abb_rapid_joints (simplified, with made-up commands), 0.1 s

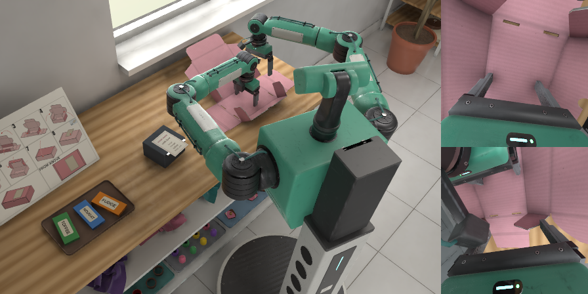R joints 96 25 -99 65 100 -96 -69, 705 -191 93, -16 -7 -99, 93 32 -17, 110. L joints 86 6 -94 75 87 -77 1, 631 -94 16, 5 -14 -99, -93 -36 0, 94. Torso joints 546. Base. Camera -606 701 1293, 59 -33 -74, -43 -90 5
T_ROB_R: MoveAbsJ [95.8,24.8,-98.7,65.5,100.3,-95.8,-69.0], v10, fine, tool0;
T_ROB_R: g_MoveTo 110.0;
T_ROB_L: MoveAbsJ [85.9,5.9,-93.6,75.0,86.9,-76.7,0.6], v10, fine, tool0;
T_ROB_L: g_MoveTo 94.4;
Set_torso [546.0];
Set_base [0.0,0.0,0.0];

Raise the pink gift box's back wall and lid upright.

T_ROB_R: MoveAbsJ [96.7,25.4,-100.6,66.3,103.4,-99.2,-69.0], v150, fine, tool0;
T_ROB_L: MoveAbsJ [84.9,5.7,-94.3,74.4,86.2,-75.8,0.4], v100, fine, tool0;
Set_torso [544.2];
